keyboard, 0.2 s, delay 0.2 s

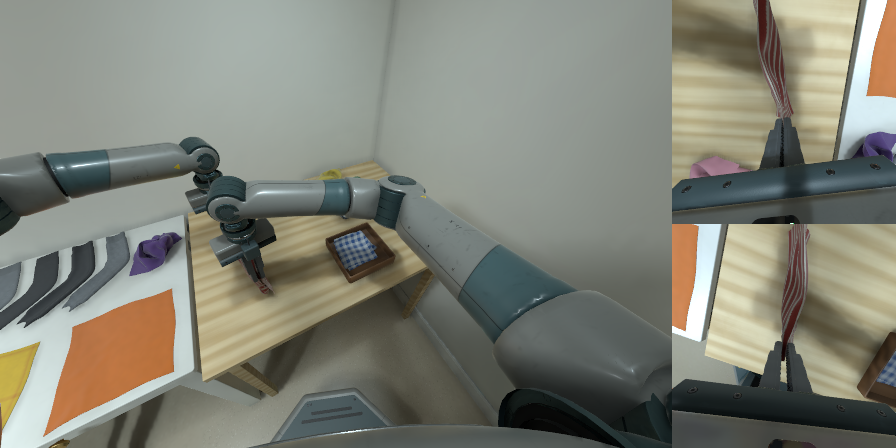R -211 535 313, -4 100 -3, 78 5 62, 9. L -336 536 474, -5 100 -3, -79 -5 -61, 2. Base. Camera 660, 0 73 68, 100 0 0

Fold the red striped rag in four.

R> a1 r3 s1 x3 L> a1 r5 s2
